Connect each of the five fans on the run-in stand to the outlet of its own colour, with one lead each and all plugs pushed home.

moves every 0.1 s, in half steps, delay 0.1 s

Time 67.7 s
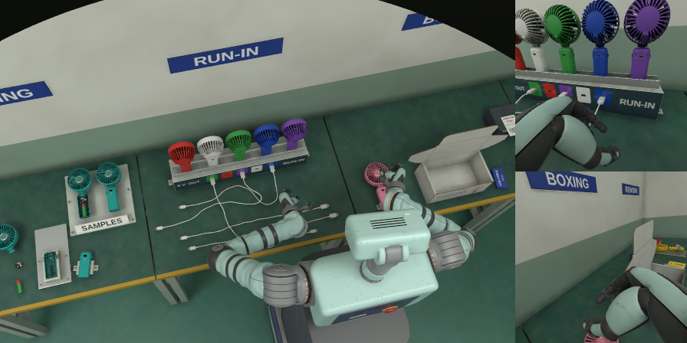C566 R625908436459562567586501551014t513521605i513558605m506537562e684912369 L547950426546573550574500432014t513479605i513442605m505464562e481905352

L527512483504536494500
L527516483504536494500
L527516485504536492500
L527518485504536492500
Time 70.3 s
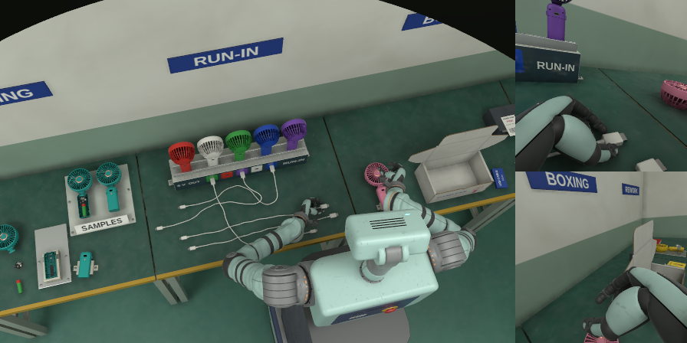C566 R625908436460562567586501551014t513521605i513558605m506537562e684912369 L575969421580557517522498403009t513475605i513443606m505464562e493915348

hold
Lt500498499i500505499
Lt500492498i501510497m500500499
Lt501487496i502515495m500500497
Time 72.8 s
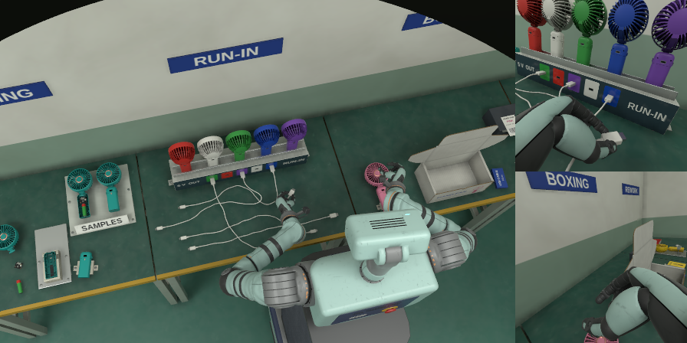C566 R625908436460562567586501551014t513521605i513558605m506537562e684912369 L544956428545557569584498446004t513471604i513447606m506462553e491918336

L448496512500462500500
L448496512502462500500
L450496512502464502500
L447496514500464502500
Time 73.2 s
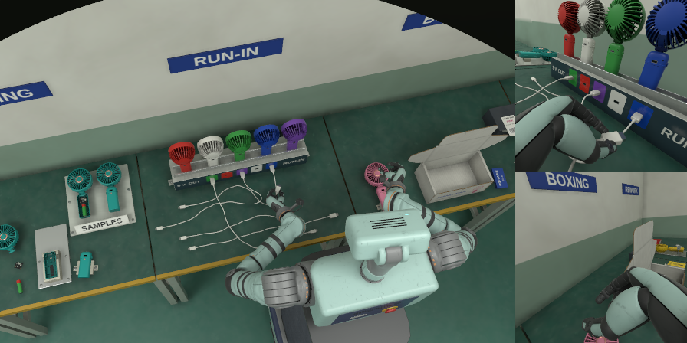C566 R625909436460562567586501551014t513521605i513558605m506537562e684912369 L532955431524557579596498472004t513471604i513447606m506462553e495920336

L447496516500462500500
L455500520500462500500
L463504527500462500500
L475508535500462502500
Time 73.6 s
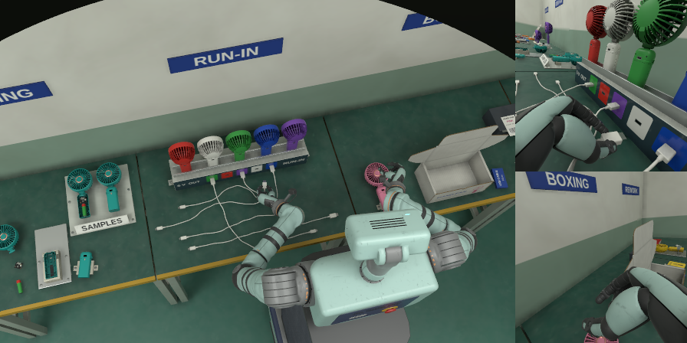C566 R625908436460562567586501551014t513521605i513558605m506537562e684912369 L519956437498557582600498504004t513471604i513447606m506462553e501921341

L486508540500466502500
L493504538500478500500
L495502530500490500500
L495498516
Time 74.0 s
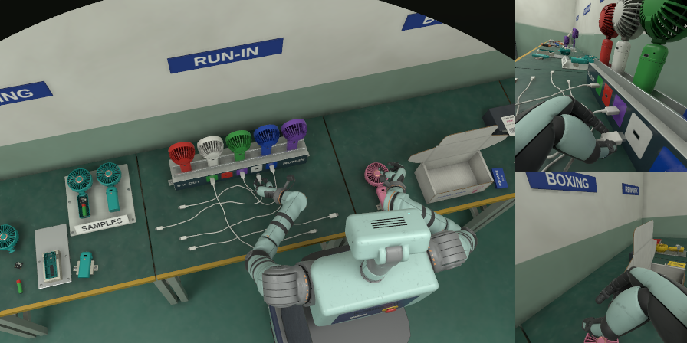C566 R625909436460562567586501551014t513521605i513558605m506537562e684912369 L515958444481557580597499524004t513471604i513447606m506462553e512920352

Lt501485495i502515495
Lt500490497i501510497
Lt500492498i501508498
hold
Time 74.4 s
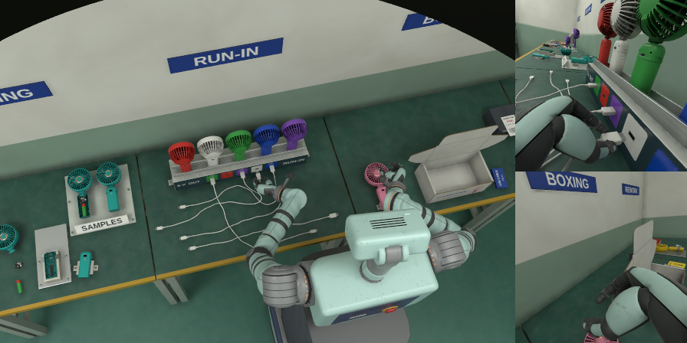C566 R625908436460562567586501551014t513521605i513558605m506537562e684912369 L515958446480557580597499525004t513472604i513447606m506462553e513919355

L500494504
L498492508502502502500
L498494508
L498496506
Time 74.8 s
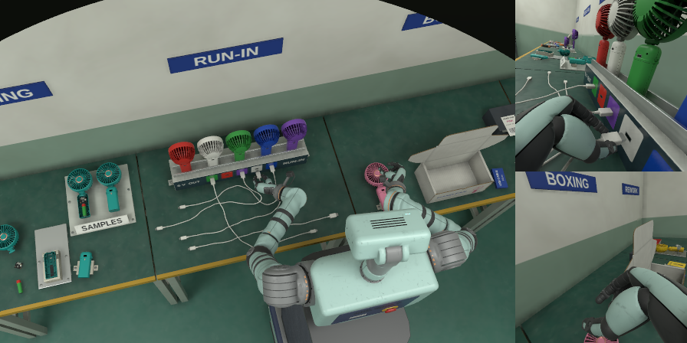C566 R625909436459562567586501551014t513521605i513558605m506537562e684912369 L515957448480556580597500524005t512472605i513447606m506462553e513919355

L498500504
L496502504
L496502504
L498502502
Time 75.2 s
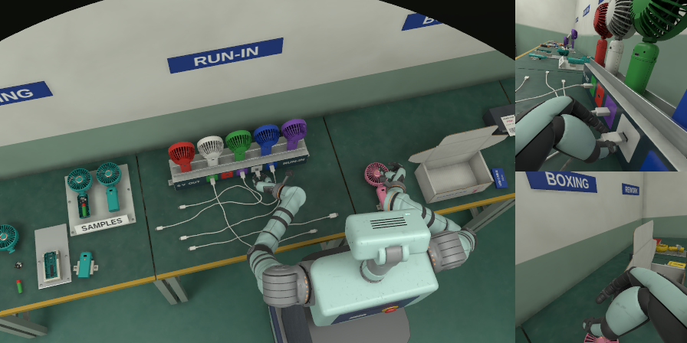C566 R625908436459562567586501551014t513521605i513558605m506537562e684912369 L514958449480556580597500524005t512472605i513447606m506462553e514918357

L498500502
L498498504
L498496504t502490497i502510497
L498496504t503488496i502512496
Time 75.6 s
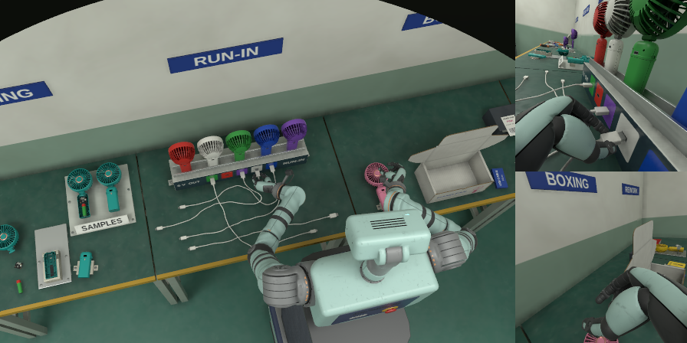C566 R625908436459562567586501551014t513521605i513558605m506537562e684912369 L514958450480556580597500524005t511472605i513447606m506462553e514918357

Lt503486495i502514495
Lt503485495i502515495
Lt504484494i503516494
Lt504483494i503517494
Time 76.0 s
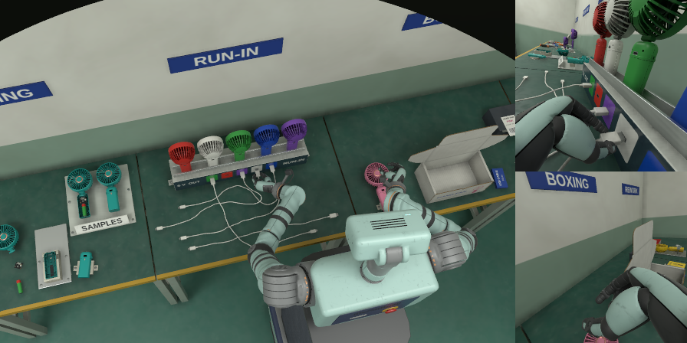C566 R625908436459562567586501551014t513521605i513558605m506537562e684912369 L514958450480556580597500524004t511471604i513447606m506462553e514918357

L500498502502500500500t504480492i504520492
L500498506508498498500t505471486i505529486
L500498510514494495500t506469483i505532483
L500498512516494495500
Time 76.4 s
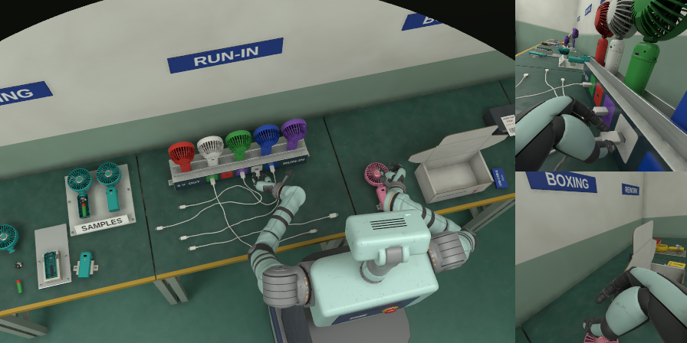C566 R625908436459562567586501551014t513521605i513558605m506537562e684912369 L514958450479553582597498526002t511470604i515447606m506462553e514918358

L497500514516494495500t508470484i505532483
L497500516516494497500
L497498518514494499500
L497498520510494496500t510472486i506531485
